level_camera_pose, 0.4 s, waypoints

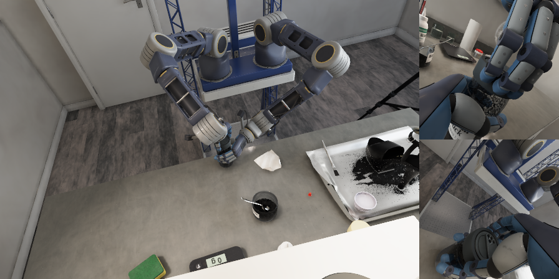R -62 721 651, 2 100 5, 26 -5 96, 54, tips 15 6 105, 18 72 105, 3 72 105, -11 66 102. L -85 780 651, -98 21 -2, -2 0 100, 31, tips 13 -20 103, 17 -72 107, 3 -55 105, -10 -63 102. Camera 853, -11 73 67, 99 15 0
R485680413502600505526495596054t500500500i500500500m500500500r500500500 L479695413402521498498500600031t500500500i500500500m500500500r500500500

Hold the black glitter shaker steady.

R484681413505600502584494555040t502538491i499477496m500488497r500496500 L479695413402521497497500600016t501474493i500507500m501513495r500504499
